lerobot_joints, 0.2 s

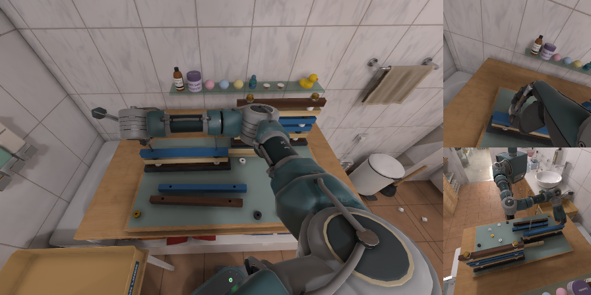R joints 72 28 -78 98 33 -89 112, 634 -32 1054, 23 26 -94, 76 -65 0, 21, tips 15 29 124, 24 64 125, 6 67 125, -10 42 58, -21 41 53. Torso joints 798. Base. Head -32 50. Camera 120 -44 1515, 55 -34 -76, -53 -85 0
{"j1.pos": 72.0, "j2.pos": 28.4, "j3.pos": -77.5, "j4.pos": 97.7, "j5.pos": 33.5, "j6.pos": -89.4, "j7.pos": 112.2, "grip.pos": 22, "thumb_x.pos": 15.1, "thumb_y.pos": 29.5, "thumb_z.pos": 124.0, "index_x.pos": 24.3, "index_y.pos": 64.3, "index_z.pos": 125.3, "middle_x.pos": 6.2, "middle_y.pos": 66.8, "middle_z.pos": 124.7, "ring_x.pos": -9.9, "ring_y.pos": 42.1, "ring_z.pos": 58.4, "little_x.pos": -21.3, "little_y.pos": 40.8, "little_z.pos": 52.8, "t1.pos": 797.5, "forward.pos": 0.0, "left.pos": 0.0, "turn_left.pos": 0.0, "pan.pos": -32.0, "tilt.pos": 49.6}

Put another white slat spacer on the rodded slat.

{"j1.pos": 69.3, "j2.pos": 28.1, "j3.pos": -80.4, "j4.pos": 95.9, "j5.pos": 30.4, "j6.pos": -85.6, "j7.pos": 114.4, "grip.pos": 6, "thumb_x.pos": 16.1, "thumb_y.pos": 37.5, "thumb_z.pos": 122.0, "index_x.pos": 23.3, "index_y.pos": 59.3, "index_z.pos": 124.3, "middle_x.pos": 6.2, "middle_y.pos": 64.6, "middle_z.pos": 123.6, "ring_x.pos": -9.9, "ring_y.pos": 43.1, "ring_z.pos": 56.4, "little_x.pos": -21.3, "little_y.pos": 41.9, "little_z.pos": 51.8, "t1.pos": 797.4, "forward.pos": 0.0, "left.pos": 0.0, "turn_left.pos": 0.0, "pan.pos": -32.0, "tilt.pos": 49.6}
